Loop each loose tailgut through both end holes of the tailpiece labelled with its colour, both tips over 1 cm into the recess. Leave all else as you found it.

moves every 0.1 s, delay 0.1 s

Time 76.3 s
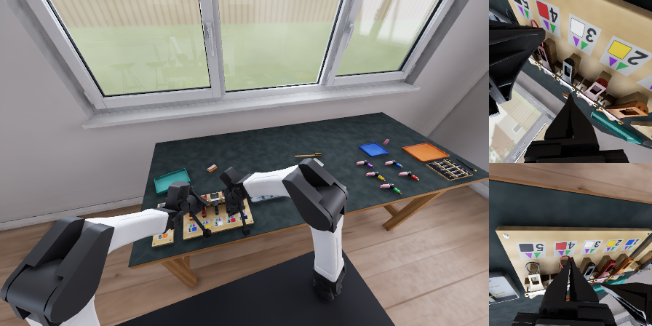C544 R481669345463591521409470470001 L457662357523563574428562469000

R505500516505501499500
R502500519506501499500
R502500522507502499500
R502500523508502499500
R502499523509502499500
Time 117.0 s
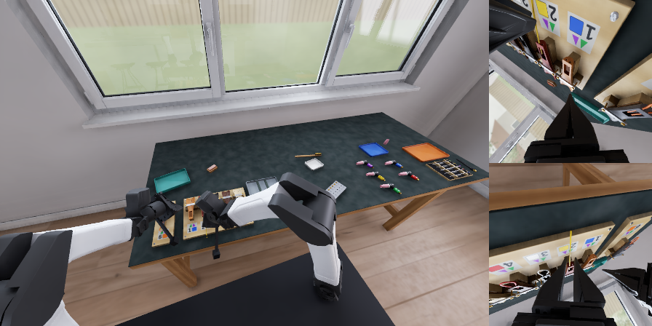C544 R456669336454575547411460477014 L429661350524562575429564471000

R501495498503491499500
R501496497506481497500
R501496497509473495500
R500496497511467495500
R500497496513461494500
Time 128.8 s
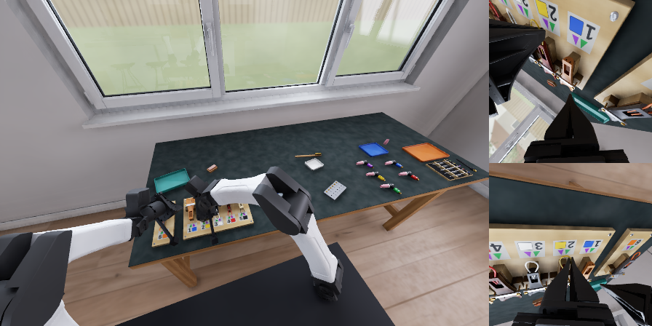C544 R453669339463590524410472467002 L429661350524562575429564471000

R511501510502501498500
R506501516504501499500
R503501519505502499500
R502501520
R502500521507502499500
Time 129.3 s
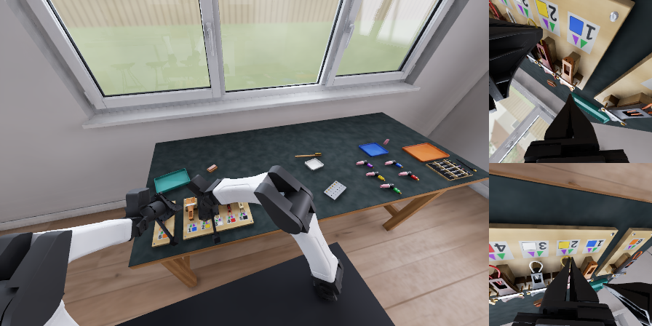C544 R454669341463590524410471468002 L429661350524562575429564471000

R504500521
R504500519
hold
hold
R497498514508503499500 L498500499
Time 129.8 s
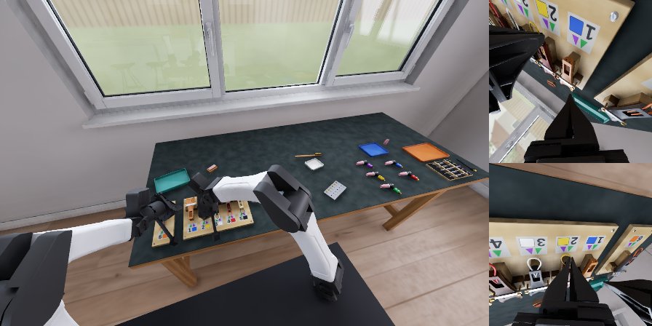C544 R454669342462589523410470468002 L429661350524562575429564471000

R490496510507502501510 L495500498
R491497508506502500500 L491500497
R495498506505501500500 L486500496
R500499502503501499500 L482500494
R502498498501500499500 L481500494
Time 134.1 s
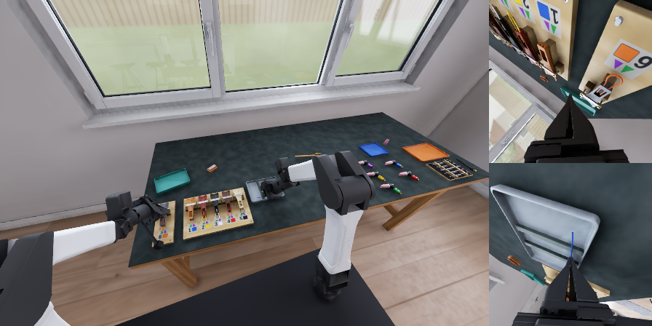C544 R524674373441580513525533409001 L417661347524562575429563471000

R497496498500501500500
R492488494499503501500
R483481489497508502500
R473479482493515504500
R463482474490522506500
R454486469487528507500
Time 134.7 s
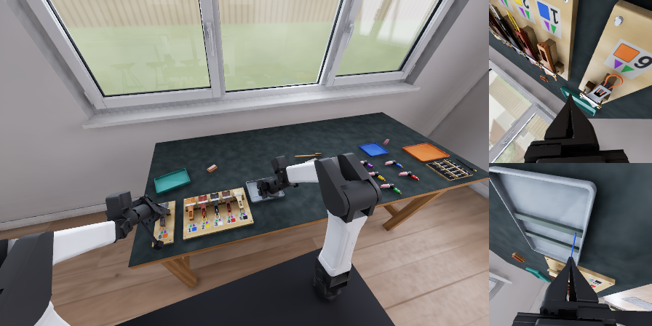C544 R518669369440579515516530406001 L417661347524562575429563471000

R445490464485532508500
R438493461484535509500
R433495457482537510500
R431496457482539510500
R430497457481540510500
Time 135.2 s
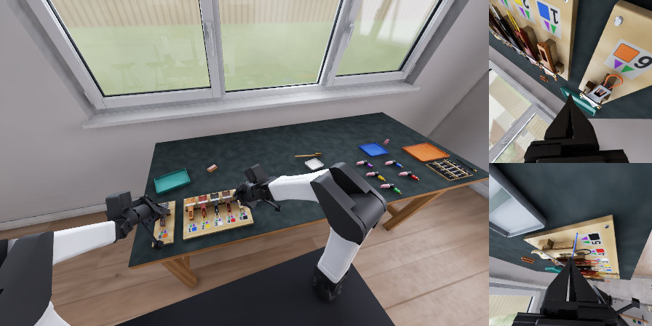C544 R492664353440576527464505407001 L417661347524562575429563471000

R431499458482539510500
R434501461483537510500
R438504463484535509500
R445507467485532508500
R453509472486528507500
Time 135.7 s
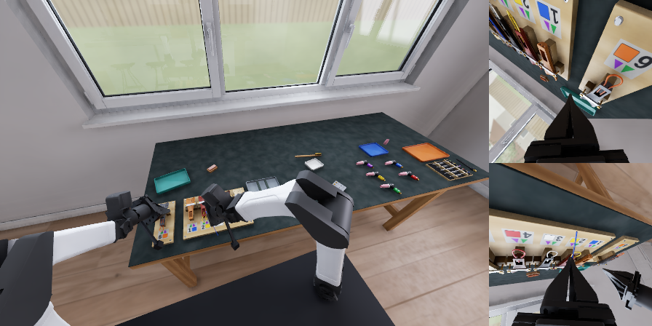C544 R460664335449576540419474447001 L417661347524562575429563471000

R464510480490521505500
R474510489493513503500
R484509496497507501500
hold
R498502501500501500500
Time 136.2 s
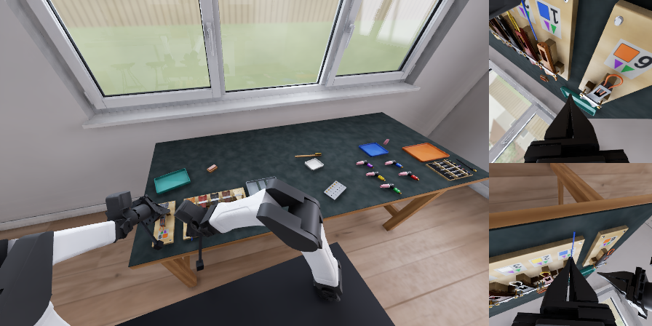C544 R444668327456578543410461478001 L417661347524562575429563471000

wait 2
R500500499501499500500
R500499500502497501500
R501499502
R500500503
R500500503500500500500
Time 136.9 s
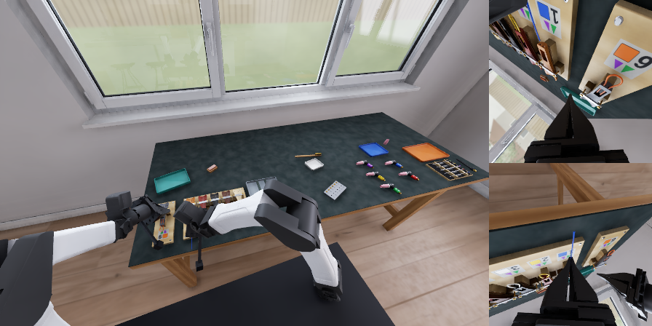C544 R444668327454577544411461476001 L417661347524562575429563471000

hold
R500500501
hold
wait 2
R500501503
R500502506
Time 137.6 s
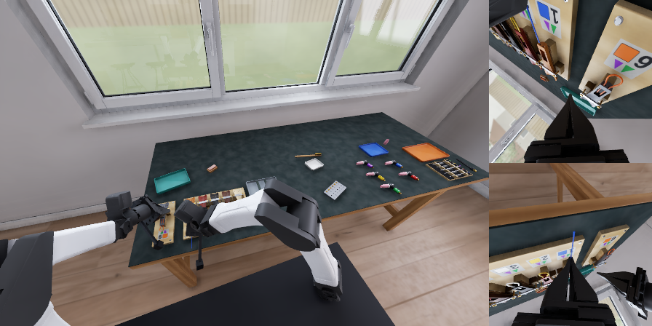C544 R444668328454577544411461477001 L417661347524562575429563471000

R500502507
R499502506
hold
R499500502
hold
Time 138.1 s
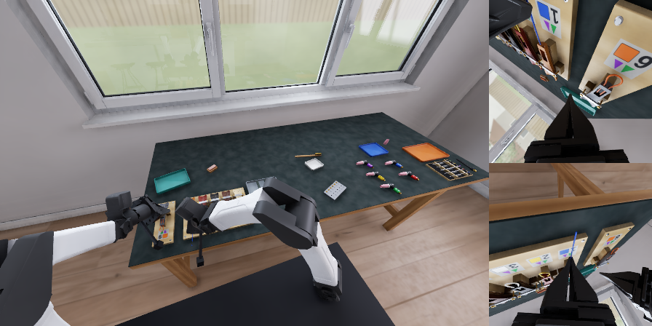C544 R444669330455578544411461477001 L417661347524562575429563471000

hold
R498499505
R496499509
R496499512
R497501511
R498501507
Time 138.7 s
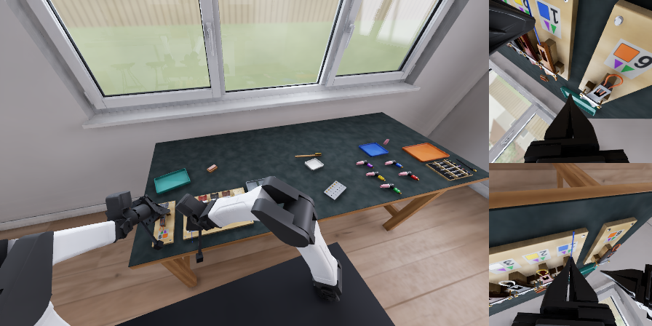C544 R443668334454577544411461477001 L417661347524562575429563471000

hold
hold
hold
R500501500500500500513
hold
hold
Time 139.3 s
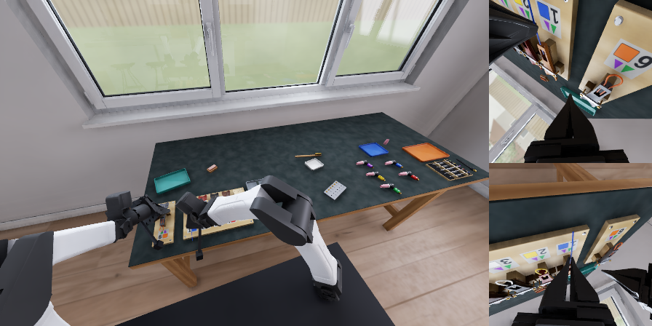C544 R442668335454577544411461477012 L417661347524562575429563471000

hold
hold
R501499499
R501497497500498500500
R501495498503491499500
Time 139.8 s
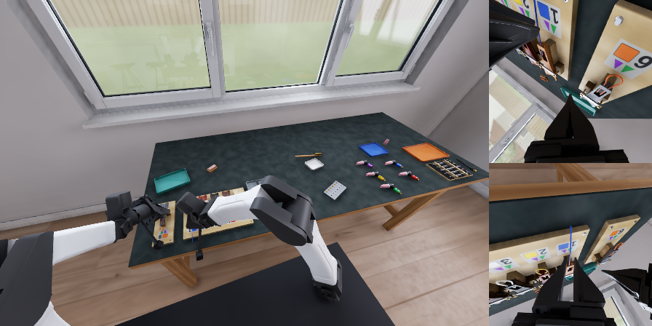C544 R442668335454577544411461476014 L417661347524562575429563471000

R501494499506482497500
R501495497509472496500
R501496496510466495500
R501497495512461495500
R500498494513457494500
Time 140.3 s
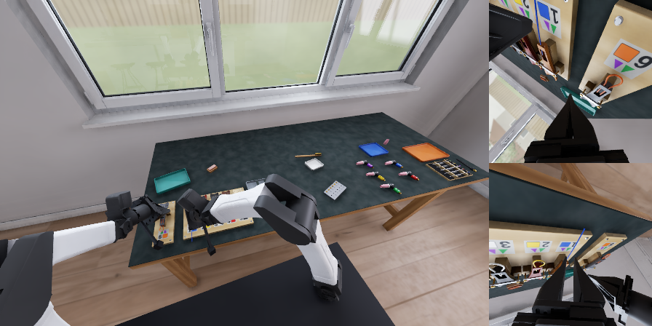C544 R443666333444576533425471441014 L417661347524562575429563471000

R500498493515453494500
R500498493515451494500
R501499491516448493500
R501499490516447493500
R502499491516446493500
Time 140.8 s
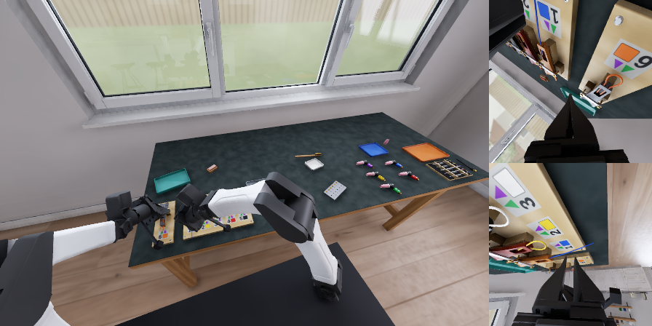C544 R443666329438578504488496401014 L417661347524562575429563471000

R503500491516447493500
R503501492516447493500
R502502492515449493500
R502502493515451493500
R502502494514453493500
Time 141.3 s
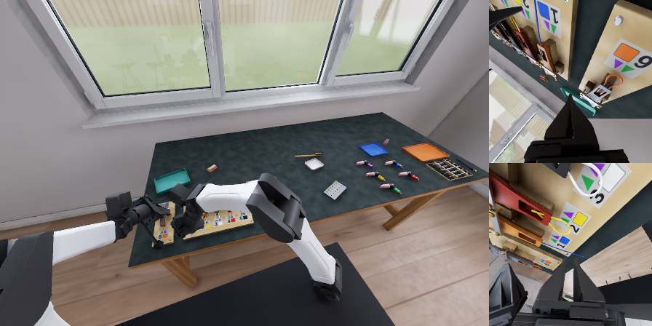C544 R444666326456587479567516428014 L417661347524562575429563471000

R502502495513457494500
R501503496512461495500
R501504498510467495500
R501504499508473496500
R501503500505482497500
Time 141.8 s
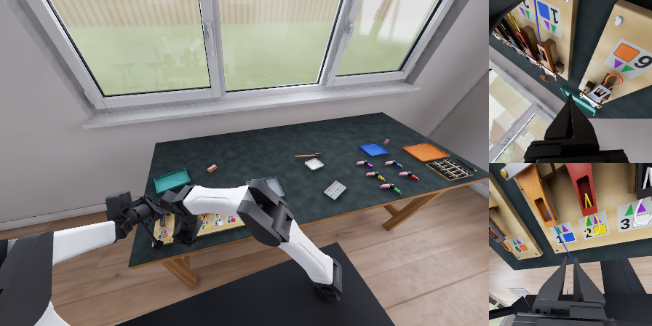C544 R445667324480595476597517485014 L417661347524562575429563471000

hold
hold
hold
R497506498
R495510497500499499500
R495511498
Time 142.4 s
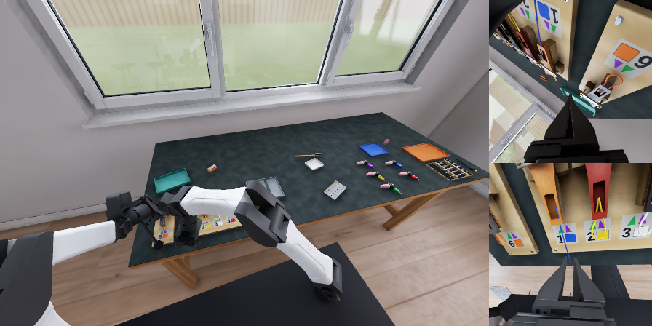C544 R445668324484596477599515497014 L417661347524562575429563471000

R497508499
R499505500
hold
hold
hold
R500502500501500499497
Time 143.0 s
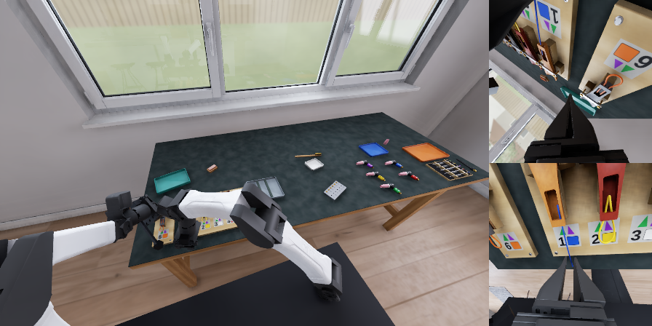C544 R443671323485596477599515497014 L417661347524562575429563471000

R500502500501500499496
R500501500500500500500
R500500500500500500497
hold
R500500500500500500497
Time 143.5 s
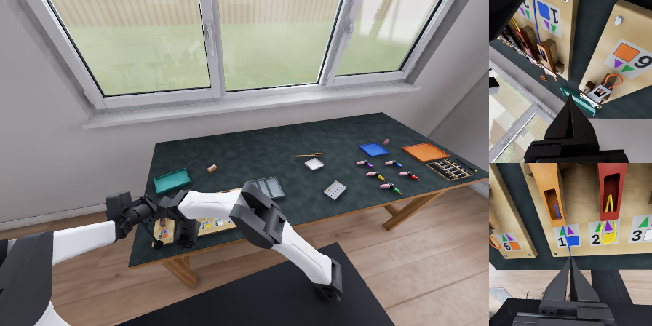C544 R443671323486596477599514498002 L417661347524562575429563471000

hold
hold
R499500500499505501500
R498498501497512503500
R496496500495519505500
R495495499493524507500
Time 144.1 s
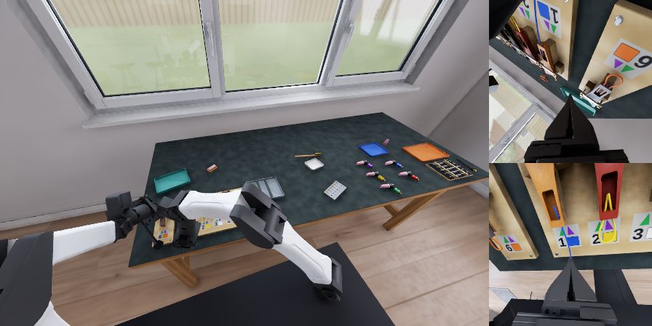C544 R443671323482596477598516491000 L417661347524562575429563471000

R494496500492528507500
R493496500491531507500
R493496501489534507500
R493495502488536507500
R493495504486538506500
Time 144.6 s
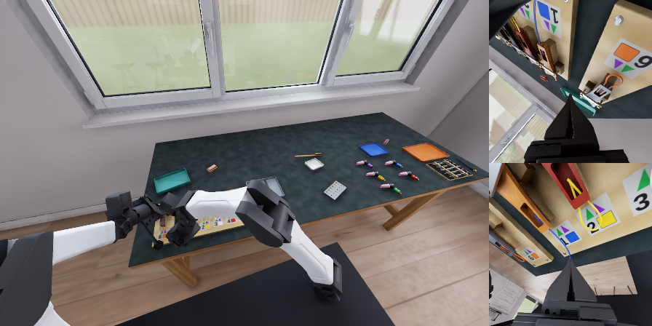C544 R440669324461589478582523447000 L417661347524562575429563471000

R493495505485539506500
R495496507484541505500
R496497507483542505500
R498498507482542504500
R501500508482542503500
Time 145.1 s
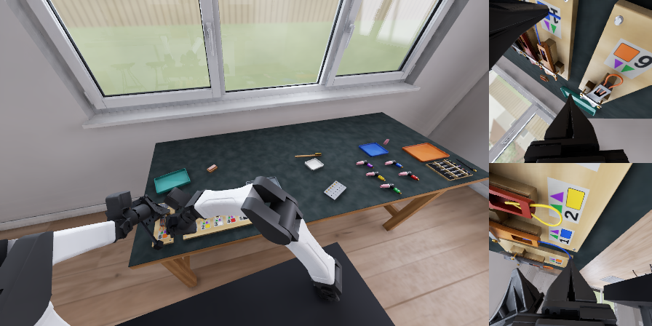C544 R436667326441580490531511406000 L417661347524562575429563471000

R503502508482542501500
R505503508482542498500
R507503507483541496500
R508503507484540494500
R510504505484538493500
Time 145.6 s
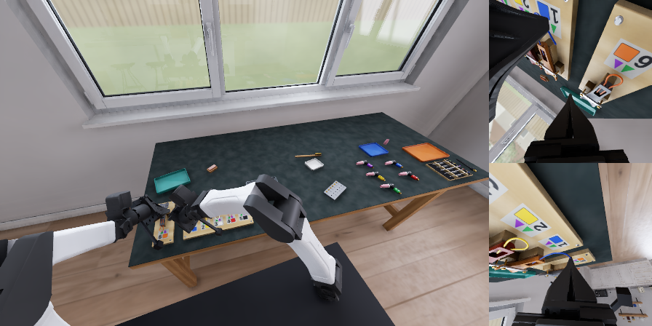C544 R436667330438578508466483407000 L417661347524562575429563471000

R511505504485536492500
R513505504486534491500
R513505504487532491500
R514505503489528491500
R514506502491525491500
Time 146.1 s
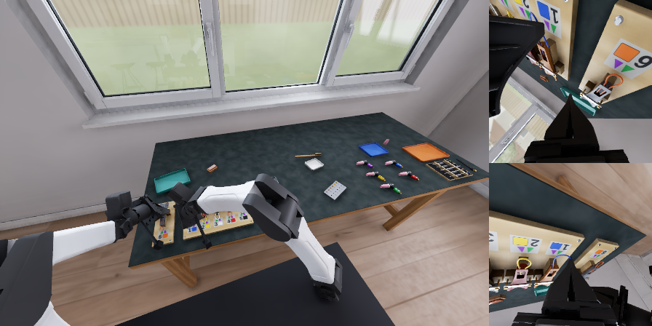C544 R439667332453586520422470445000 L417661347524562575429563471000

R513506501493519492500
R511505500496511494500
hold
hold
hold
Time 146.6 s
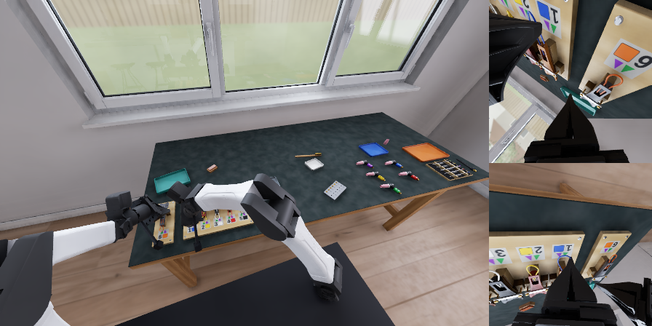C544 R440668333462590523410470469000 L417661347524562575429563471000

R510505499
hold
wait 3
R509502503504497497500
R509500506507494498500
R508500508507494498500
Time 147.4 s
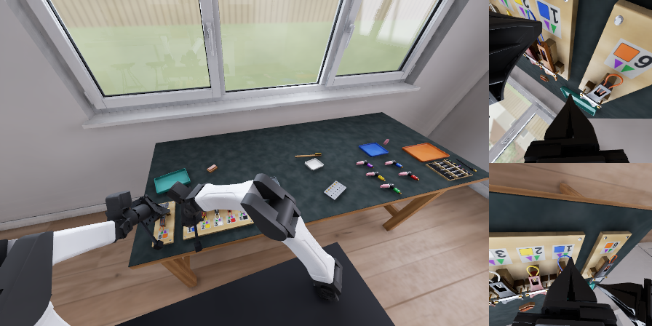C544 R440668333462589523410470468000 L417661347524562575429563471000

R507502509
hold
hold
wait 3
R505504506502501497500
R504504508
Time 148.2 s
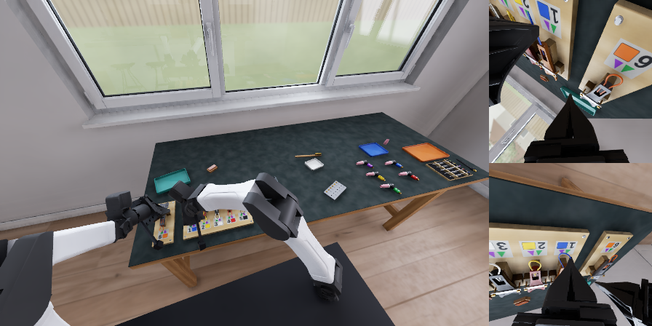C544 R441667335460588525413471461000 L417661347524562575429563471000

R504504509503501497500
R505504510
R506504510
R506503511503502498500
R504502513504502498500
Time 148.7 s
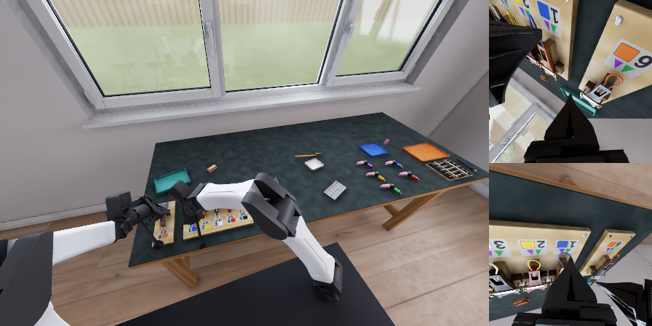C544 R441668336460588525412471461000 L417661347524562575429563471000

R503501515505502498500
R503500514
hold
hold
R505501513
